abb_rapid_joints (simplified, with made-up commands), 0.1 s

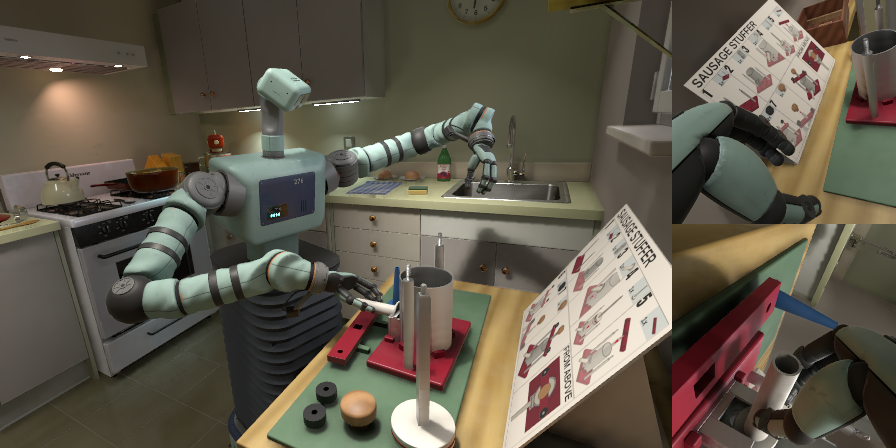R joints 42 54 -43 121 63 -34 -56, 502 -69 76, 85 28 -45, -31 95 0, 16, tips 13 22 104, 18 51 105, 4 50 105. L joints 79 92 -53 97 141 -75 28, 509 301 261, -15 -31 -94, -91 42 0, 39, tips 13 -13 104, 18 -65 106, 4 -65 105. Torso joints 227. Base. Camera 976 -551 448, -74 61 -28, 65 76 -6
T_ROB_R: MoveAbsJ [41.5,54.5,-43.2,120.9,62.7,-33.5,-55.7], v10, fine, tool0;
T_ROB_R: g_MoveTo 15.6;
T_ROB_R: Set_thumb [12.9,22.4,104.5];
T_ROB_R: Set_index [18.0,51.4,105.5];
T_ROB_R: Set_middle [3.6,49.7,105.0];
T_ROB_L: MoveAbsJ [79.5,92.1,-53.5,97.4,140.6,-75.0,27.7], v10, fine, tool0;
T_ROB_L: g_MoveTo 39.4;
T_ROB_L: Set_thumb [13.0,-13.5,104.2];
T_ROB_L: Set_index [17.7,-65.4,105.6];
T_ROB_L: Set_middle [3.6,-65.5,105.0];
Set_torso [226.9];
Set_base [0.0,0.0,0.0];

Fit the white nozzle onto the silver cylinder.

T_ROB_R: MoveAbsJ [40.2,53.6,-43.3,120.0,62.3,-32.8,-57.7], v80, fine, tool0;
T_ROB_R: g_MoveTo 0.2;
T_ROB_R: Set_thumb [13.8,31.4,102.4];
T_ROB_R: Set_index [16.9,43.9,103.2];
T_ROB_R: Set_middle [4.1,47.6,104.0];
T_ROB_L: MoveAbsJ [79.6,92.2,-53.4,97.4,140.7,-75.1,27.8], v10, fine, tool0;
T_ROB_L: g_MoveTo 39.9;
T_ROB_L: Set_thumb [13.1,-13.2,104.2];
T_ROB_L: Set_index [17.6,-66.1,105.5];
T_ROB_L: Set_middle [3.6,-66.1,104.9];
Set_torso [226.0];
Set_base [0.1,0.0,0.0];
